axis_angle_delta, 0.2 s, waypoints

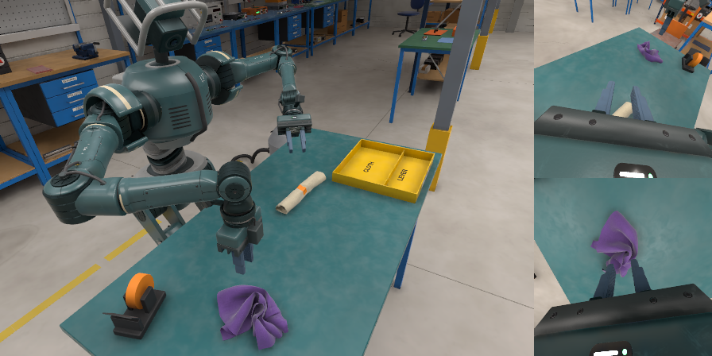R 506 -294 154, 1 -1 -100, -15 99 -1, 28. L 402 147 207, 51 -73 -47, -82 -57 -1, 30. Base. Camera 847 -690 693, -48 70 -53, 84 53 -5

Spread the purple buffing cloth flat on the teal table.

right position: 0.0 0.0 0.0
left position: 0.0 0.0 0.0
base: 0.0 -3.2 0.0
